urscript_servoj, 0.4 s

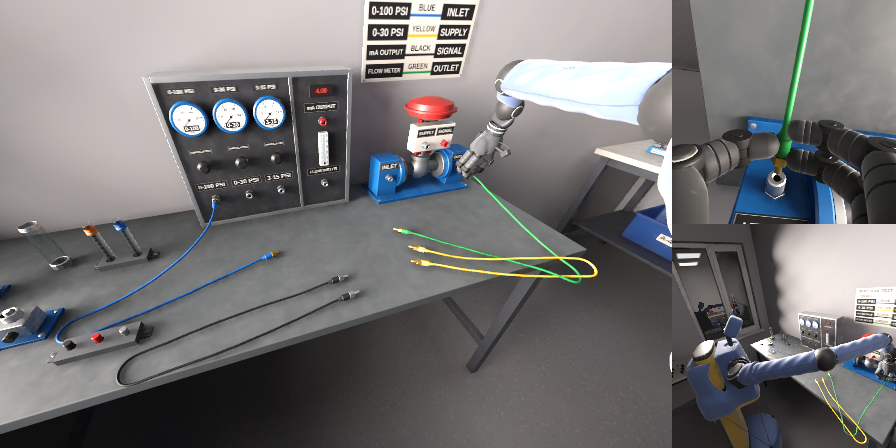R joints 112 37 -126 49 -69 29 -5, 1033 -575 87, 23 7 -97, -33 94 -1, 6, tips 0 -16 160, 15 12 160, -15 13 162. Torso joints 555. Base. Head -3 36. Camera 145 -12 521, 80 -4 -59, -5 -100 0
servoj([1.9513, 0.6519, -2.2017, 0.8493, -1.2033, 0.5014, -0.0873])
rq_move(245)
set_thumb([0.000, -0.016, 0.160])
set_index([0.015, 0.012, 0.160])
set_middle([-0.015, 0.013, 0.162])
set_torso([0.555])
set_base([0.000, 0.000, 0.0000])
set_head([-0.0501, 0.6290])

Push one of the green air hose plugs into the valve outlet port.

servoj([1.9390, 0.6320, -2.2008, 0.8156, -1.1965, 0.5094, -0.0908])
rq_move(255)
set_thumb([0.000, 0.001, 0.149])
set_index([0.015, 0.001, 0.153])
set_middle([-0.015, -0.003, 0.152])
set_base([0.000, 0.000, 0.0001])
set_head([-0.0480, 0.6290])
